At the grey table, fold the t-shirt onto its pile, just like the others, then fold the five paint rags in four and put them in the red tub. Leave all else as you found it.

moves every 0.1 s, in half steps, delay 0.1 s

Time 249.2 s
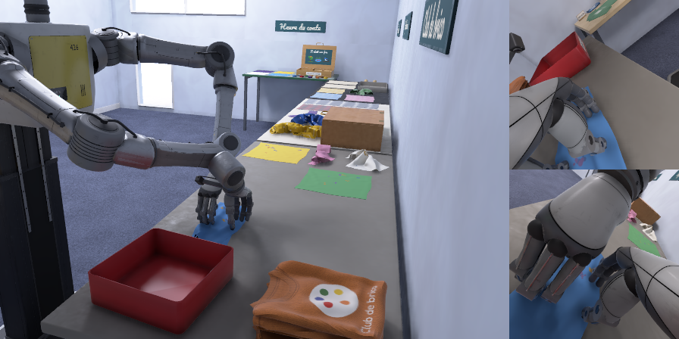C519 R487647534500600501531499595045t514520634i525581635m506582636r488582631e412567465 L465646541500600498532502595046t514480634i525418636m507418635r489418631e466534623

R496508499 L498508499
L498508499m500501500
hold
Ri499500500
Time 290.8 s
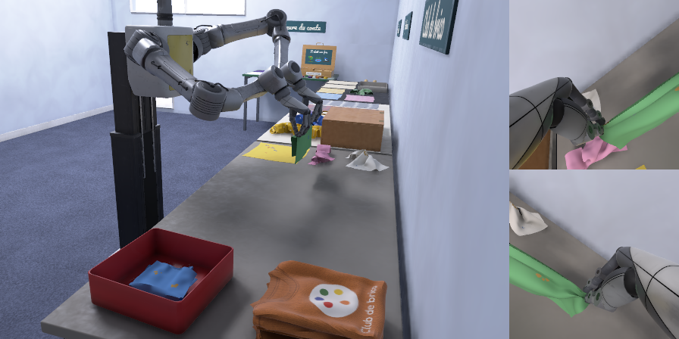C519 R541599637502600499595498467000t517543635i527555636m506557636r489551631e461562576 L561599694502600499405502532000t517460634i526448635m504449635r489449631e520500775

Rt504533484 Lt504466484
Rt504533484 Lt504466484
Rt504533484 Lt504466484
Rt504533484 L496500500t504466484
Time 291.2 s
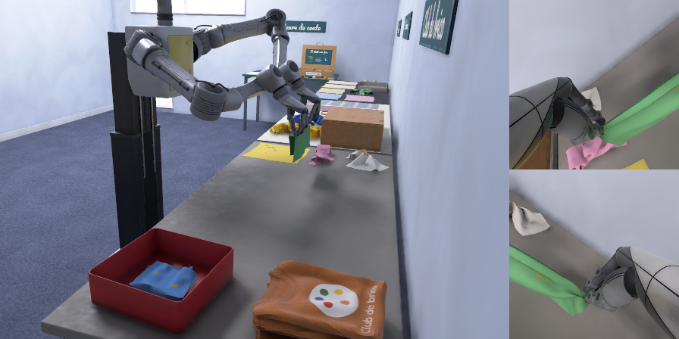C519 R541599637501600499595499467000t517543635i527555636m506557636r489551631e461562576 L561600694501600499405501532000t517460634i526448635m504449635r489449631e520499776

Rt504533484 Lt504466484
Rt504533484 Lt504466484
Rt504533484 Lt504466484 B500499500
R498502499t504533484 Lt504466484 B499495500
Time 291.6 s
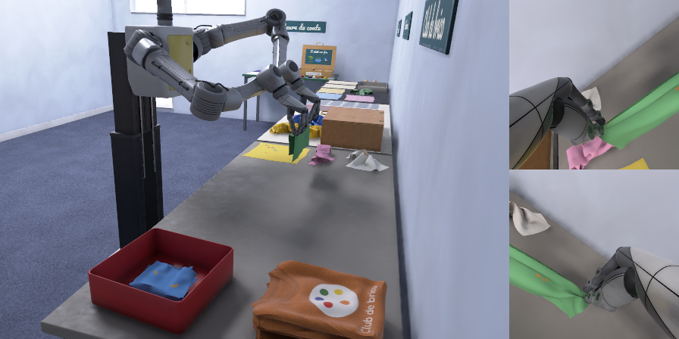C519 R541599638501600499595499468000t517543635i527555636m506557636r489551631e461562576 L560599695501600499405501532000t517460634i526448635m504449635r489449631e520499775

Rt504533484 Lt504466484 B497488500
Rt504533484 Lt504466484 B496481500
Rt504533484 Lt504466484 B495474500
Rt504533484 Lt504466484 B493467499
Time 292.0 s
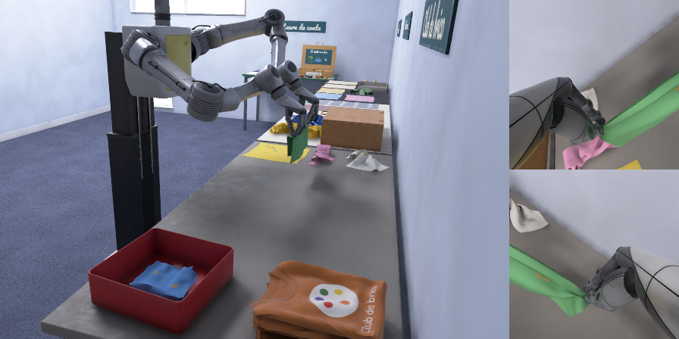C519 R537599631501600499595499468000t517543635i527555636m506557636r489551631e457562569 L556599688501600499405501532000t517460634i526448635m504449635r489449631e516499769

Rt504533484 Lt504466484 B492461499
Rt504533484 Lt504466484 B491456499
Rt504533484 Lt504466484 B490451499
Rt504533484 Lt504466484 B489446499
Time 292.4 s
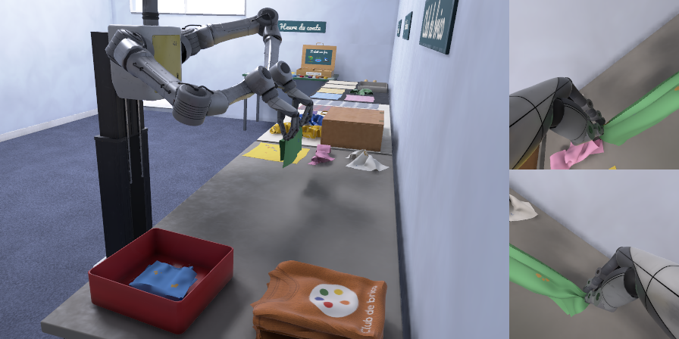C519 R529599616501600499594499467000t517543635i527555636m506557636r489551631e450562558 L548600673501600499405501533000t517460634i526448635m504449635r489449631e510499757

Rt504533484 Lt504466484 B488441499
Rt504533484 Lt504466484 B487437499
Rt504533484 Lt504466484 B486434499
Rt504533484 Lt504466484 B486432499
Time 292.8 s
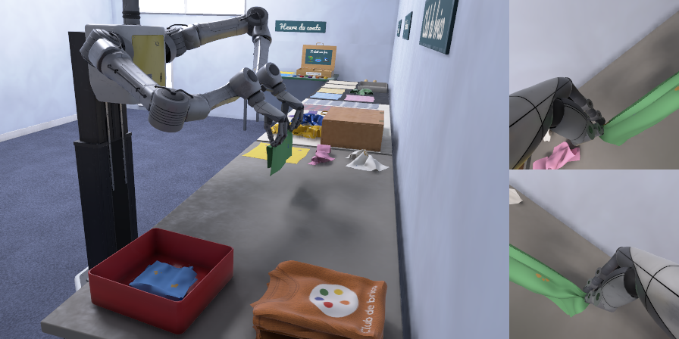C519 R516599593501600499594499467000t517543635i527555636m506557636r489551631e437562535 L535599650501600499406501533000t517460634i526448635m504449635r489449631e498499734

Rt504533484 Lt504466484 B485430499
Rt504533484 Lt504466484 B485429499
Rt504533484 Lt504466484 B485428499
Rt504533484 Lt504466484 B486428499
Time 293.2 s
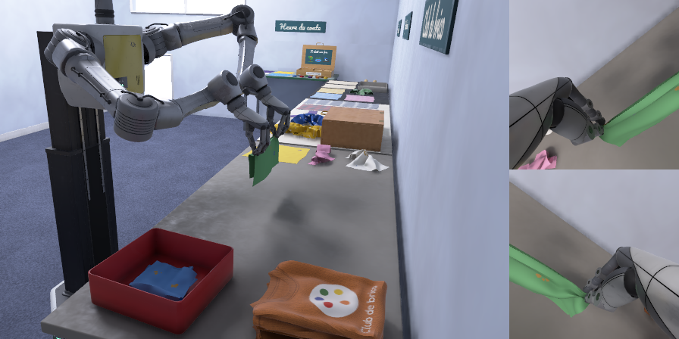C519 R500599566501600499594499467000t517543635i527555636m506557636r489551631e421562509 L520599623501600499406501533000t517460634i526448635m504449635r489449631e482499708

Rt504533484 Lt504466484 B485428499
Rt504533484 Lt504466484 B485430499
Rt504533484 Lt504466484 B486433499
Rt504533484 Lt504466484 B487436499
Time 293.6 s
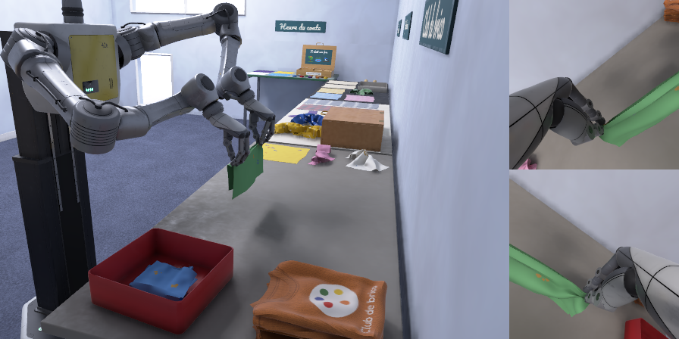C519 R482599535501600499594499466000t517543635i527555636m506557636r489551631e402562475 L502599592501600500406501533000t517460634i526448635m504449635r489449631e463499674

Rt504533484 Lt504466484 B488439499
Rt504533484 Lt504466484 B488442499
Rt504533484 Lt504466484 B489447499
Rt504533484 Lt504466484 B490452499
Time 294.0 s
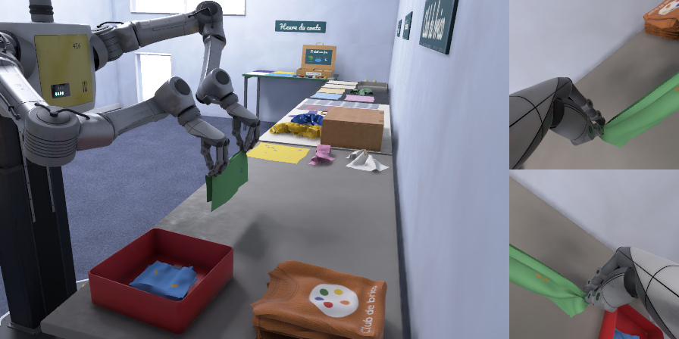C519 R471600515501600499594499466000t517543635i527555636m506557636r489551631e391562458 L491599572501600500406501534000t517460634i526448635m504449635r489449631e454499656

Rt504533484 Lt504466484 B491458499
Rt504533484 Lt504466484 B492464500
Rt504533484 Lt504466484 B494470500
Rt504533484 Lt504466484 B496476500
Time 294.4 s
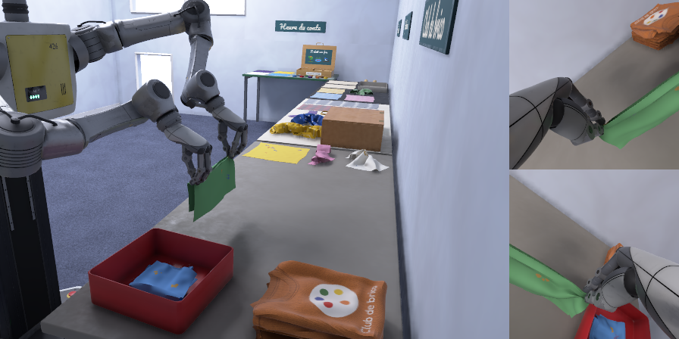C519 R461599498501600500594499466000t517543635i527555636m506557636r489551631e380562439 L481599555501600500406501534000t517460634i526448635m504449635r489449631e443499637

Rt504533484 Lt504466484 B497483500
Rt504533484 Lt504466484 B498490500
Rt504533484 Lt504466484
Rt504533484 Lt504466484
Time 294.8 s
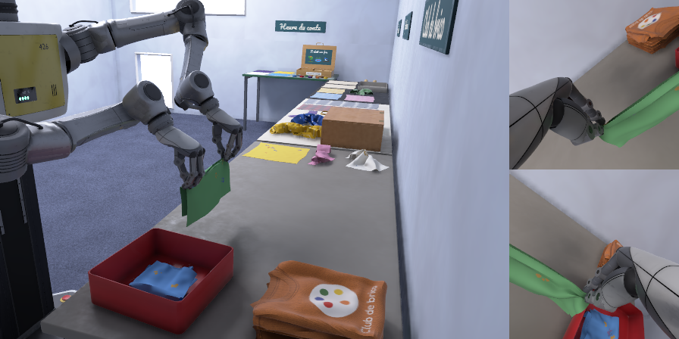C519 R459599494501600500594499466000t517543635i527555636m506557636r489551631e378562434 L479599550501600500406501534000t517460634i526448635m504449635r489449631e440499633

Rt504533484 Lt504466484
Rt504533484 Lt504466484
Rt504533484 Lt504466484
Rt504533484 Lt504466484
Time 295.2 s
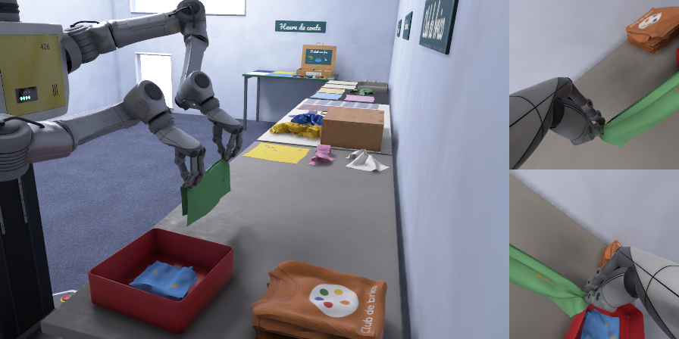C519 R459599494501600499594499466000t517543635i527555636m506557636r489551631e378562434 L479599551501600499406501534000t517460634i526448635m504449635r489449631e440499633

Rt504533484 Lt504466484
Rt504533484 Lt504466484
Rt504533484 Lt504466484
Rt504533484 Lt504466484
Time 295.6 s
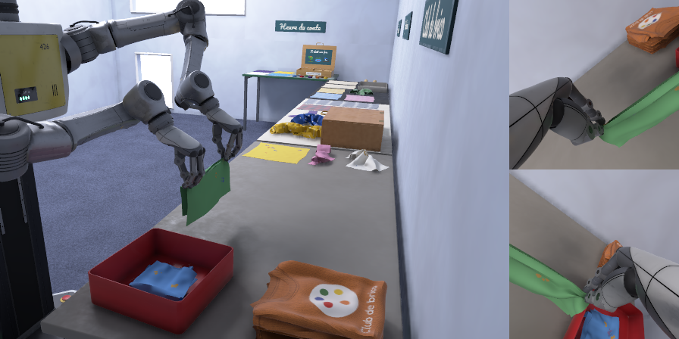C519 R459599494501600499594499466000t517543635i527555636m506557636r489551631e378562434 L479599551501600499406501534000t517460634i526448635m504449635r489449631e440499633

Rt504533484 Lt504466484
Rt504533484 Lt504466484
R492502503t504533484 L492502503t504466484
R477508517501500503500t504533484 L475508516501500503500t504466484
R460514527502500507500t504533484 L460514527502500507500t504466484
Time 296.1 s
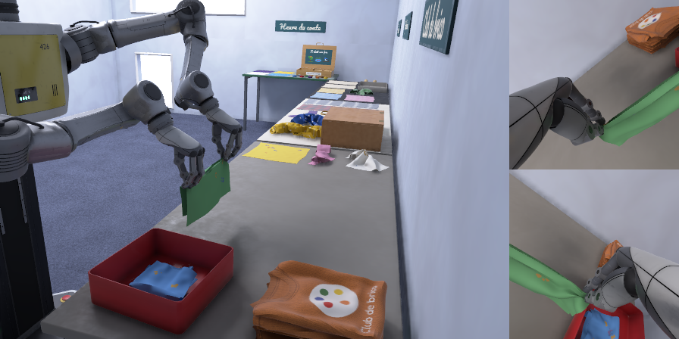C519 R457600496501600500594499466000t517543635i527555636m506557636r489551631e377563435 L477600552500600500406500534000t517459634i526448635m504449635r489449631e440500634

R454516532503498508500t504533484 L454516532503498508500t504466484
R454516532503498508500t504533484 L453516534503498508500t504466484e493506525
R454516530503500508500t504533484 L454516532503500508500t504466484e492516533
R456516530502500507500t504533484 L456516532503500508500t504466484
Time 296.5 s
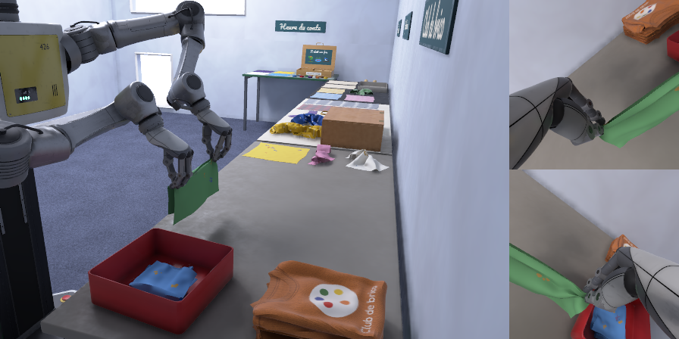C519 R448603502496600502594505467000t517543635i527555636m506557636r489551631e377566436 L468603558495600501406495533000t517459634i526448635m504449635r489449631e438501639

R456516532501498509500t504533484 L454518532503500508500t504467484
R454516530503498510500t504533484e503508510 L454516530503500508500t504467484
R455516522503500508500t504533484 L455516522503500508500t504467484
R458516516503500508500t504533484 L458516516503500508500t504467484
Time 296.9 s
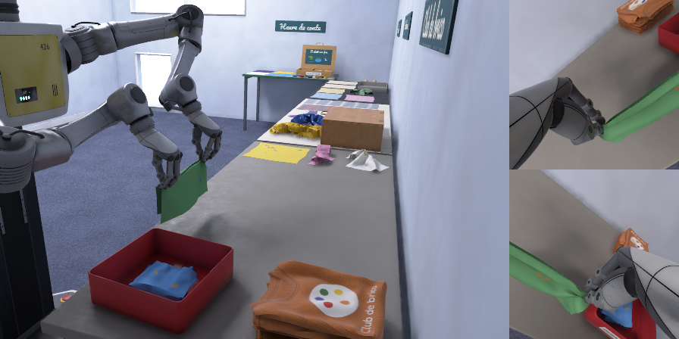C519 R438606509490599504594511467000t517543635i527555636m506557636r489551631e376570438 L458606565490599503406489533000t517459634i527447635m504449635r489449631e436504646

R459516512502500507500t504533484 L458518514503500508500t504467485
R459516512502500507500t504533484 L458516514503500508500t504467485e499500502
R459516512502500507500t504533484 L458516514503500508500t504467485e500498500
R458516514503500508500t504533484 L459514512502500507500t504468485e499500504
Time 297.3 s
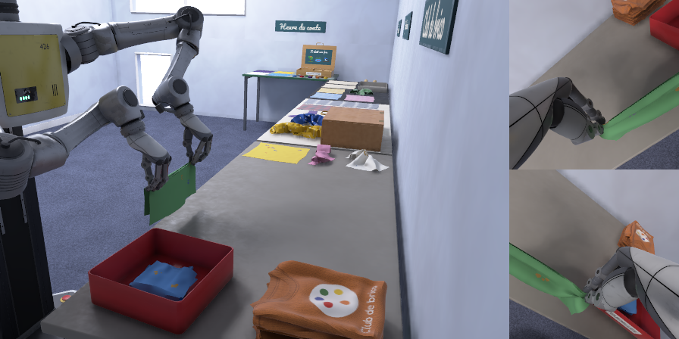C519 R429610512485599505593516468000t517543635i527555636m506557636r489551631e374574439 L449609569484599506407483532000t517458634i527447635m504449635r489449631e436505647

R458516514503500508500t504533484e496506500 L458516514502500507500t504468485m502509495e499504504
R459516512502500507500t504533484e502492494 L458518514503500508500t504468485
R463520512502500505500t504533484e504484491 L461520513t504468485
R466524511502500505500t504533484e500496496 L464524510502500505500t504467485m498510495
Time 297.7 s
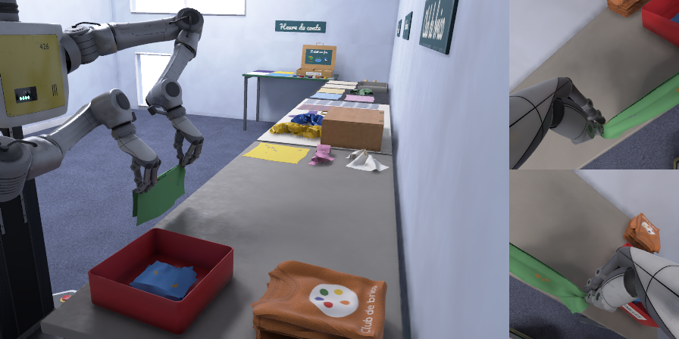C519 R421613515480598507592521468000t517543635i527555636m506557636r489551631e373574438 L440613572480598507408479532000t517458634i527447636m508449635r489449631e436507649

R466524511502500505500t504533484e494508500 L466524511502500505500t504467485
R464524510502500505500t504533484 L466526511502500505500t504467485
R466524511500500504500t504533484 L466524511502500505500t504467484
R469526509500500504500t504533484 L466526511t504467484
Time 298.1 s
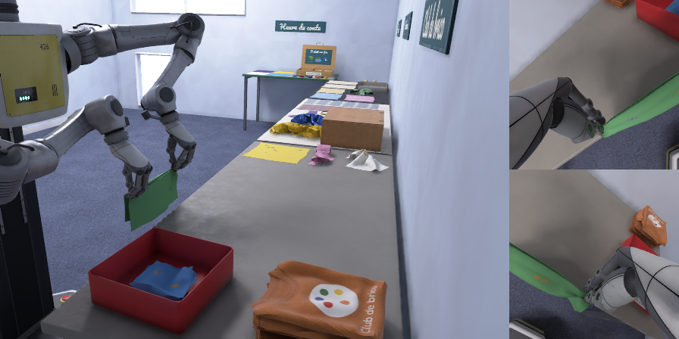C519 R414617517477597508592524468000t517544635i527555636m506557636r489551631e372576438 L434617574477597508408475532000t517458635i527447635m507448636r489449631e436511649

R473534509t504533484 L473534509t504467484
R478540507t504533484 L478540507t504467484
R481542506t504533484 L483542504t504467484
R484536503t504533484 L483536504t504467484e505524491
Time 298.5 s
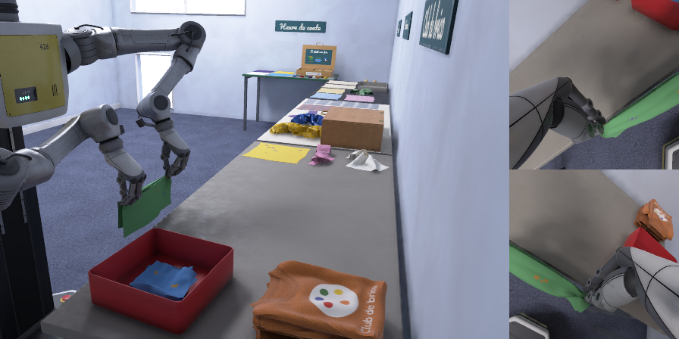C519 R409626519476597508591526468000t517544635i527555636m506557636r489551631e368582440 L429626575476597508409474532000t517458635i527447635m507448636r489449631e437520649

R491522501t504533484 L489522502t504467484e505508491
Rt504533484 Lt504467484e501500496
Rt504533484 Lt504467484
Rt504533484 Lt504467484
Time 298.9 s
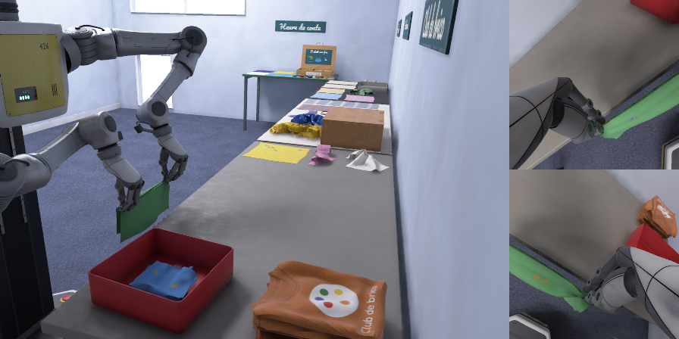C519 R408628519476597508591526468000t517544635i527555636m506557636r489551631e366584440 L427628576476597508409474532000t517458635i527447635m507448636r489449631e437522648

Rt504533484 Lt504467484
Rt504533484 Lt504467484
Rt504533484 L501500498t504467484
R499502497t504533484 Lt504467484
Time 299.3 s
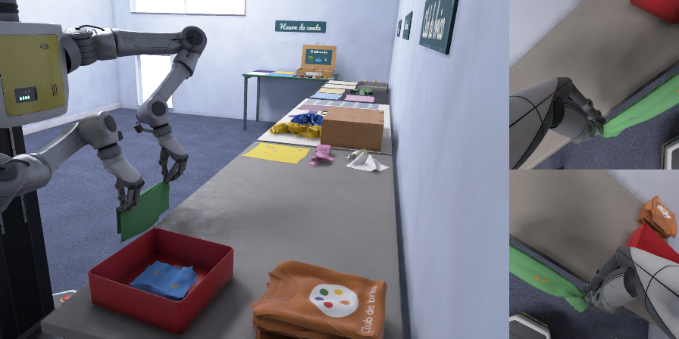C519 R408628519476597508591526468000t517544635i527555636m506557636r489551631e366584440 L428628576476597508409474532000t517458635i527447635m507448636r489449631e437522648

Rt504533484 Lt504467484
Rt504533484 L498502499t504467484
R496502499t504533484 Lt504467484
Rt504533484 Lt504467484
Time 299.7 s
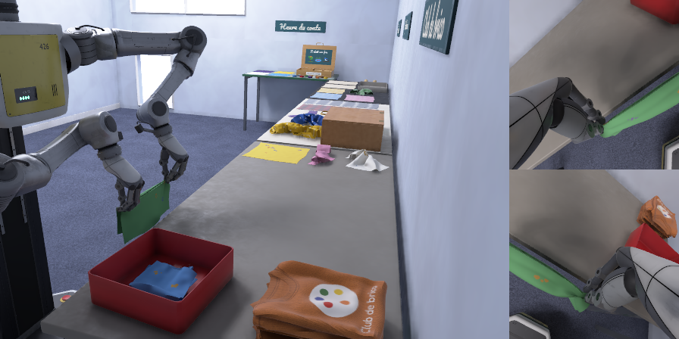C519 R408628519476597508591526468000t517544635i527555636m506557636r489551631e366584439 L428628576476597508409474532000t517458635i527447635m507448636r489449631e438522648

Rt504533484 Lt504467484
Rt504533484 Lt504467484
Rt504533484 Lt504467484
Rt504533484 Lt504467484
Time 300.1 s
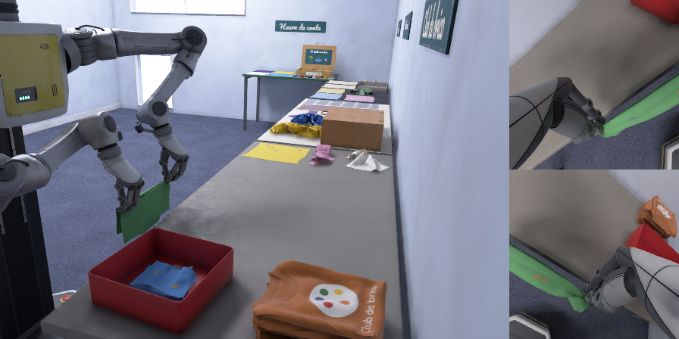C519 R408628519476597508591526468000t517544635i527555636m506557636r489551631e366584439 L428628576476597508409474532000t517458635i527447635m507448636r489449631e438522648

Rt504533484 Lt504467484
Rt504533484 Lt504467484
Rt504533484 Lt504467484
Rt504533484 Lt504467484
R501504498t504533484 L501502498t504467484
R510508495t504533484 L508508495t504467484
R517514494t504533484 L516514491t504467484
R520516493t504533484 L519518490t504467484
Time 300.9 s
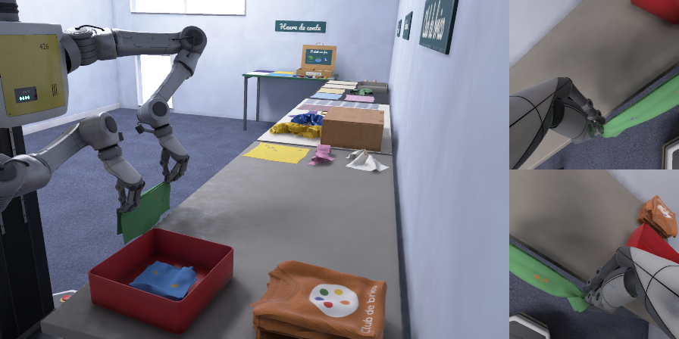C519 R409629518476597508591526468000t517544635i527555636m506557636r489551631e366584439 L429629575476597508409474532000t517458635i527447635m507448636r489449631e438522648

R520516493t504533484 L519516490t504467484
R520516493t504533484 L519516490t504467484
R520516493t504533484 L521516491t504467484e503512499
R525518490t504533484 L525518490t504467484e501520503
